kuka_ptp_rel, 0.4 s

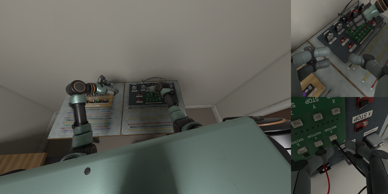R joints 14 -1 71 21 -57 -79, 603 -156 62, 47 32 -83, 20 87 45, 19, tips 0 -19 146, 12 18 146, -12 16 147. L joints 12 3 105 43 -88 40, 551 102 268, 37 -64 -67, -87 -50 0, 30, tips 0 24 130, 12 -23 131, -12 -23 130. Torso joints 889. Base. Camera 119 -15 812, 50 -11 -86, -22 -98 0

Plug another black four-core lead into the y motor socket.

R: PTP_REL {A1 -0.51, A2 0.09, A3 1.81, A4 0.30, A5 -1.64, A6 -0.55}
R: GRIP(19.0)
R: SET_thumb({thumb_x 0.0, thumb_y 1.1, thumb_z 0.3})
R: SET_index({index_x 0.0, index_y -1.2, index_z 0.2})
